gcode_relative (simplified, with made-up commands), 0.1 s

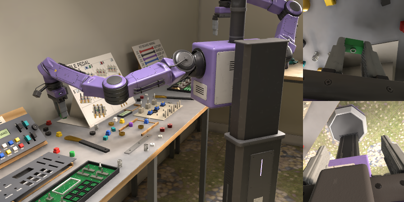R 334 -131 386, 0 0 -100, 0 -100 0, 94. L 322 687 78, 6 -20 -98, 96 26 0, 31. Base. Camera -1207 917 597, 88 -37 -30, -39 -92 0

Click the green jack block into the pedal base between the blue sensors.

T2 G91 G1 X-15.6 Y-9.1 Z4.3 A0.0 B-0.1 C-3.9 S20.0
